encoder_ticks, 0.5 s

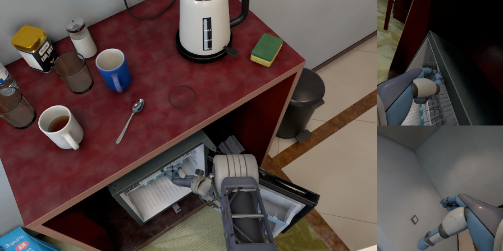R joints 14 -41 16 145 79 -33 19, 508 -190 1379, 100 3 -8, 4 -99 9, 81, tips 13 -10 103, 18 89 104, 3 90 105, -11 90 102. L joints -13 109 -4 69 54 -66 104, 748 189 600, 99 6 -14, 11 -92 37, 0, tips 28 -65 79, 24 -92 102, 4 -33 53, -9 -31 49. Torso joints 585. Camera 300 195 1668, 48 -8 -87, -27 -96 -6
2207,1576,2234,3700,2945,1668,2268,81,13,-10,103,18,89,104,3,90,105,-11,90,102,1903,3289,2001,2834,2659,1295,3226,0,28,-65,79,24,-92,102,4,-33,53,-9,-31,49,585

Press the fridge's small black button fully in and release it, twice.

2208,1575,2234,3700,2945,1668,2267,81,13,-10,103,18,89,104,3,90,105,-11,90,102,1870,3255,2006,2943,2668,1258,3268,0,28,-66,79,25,-92,102,4,-33,53,-9,-31,50,585
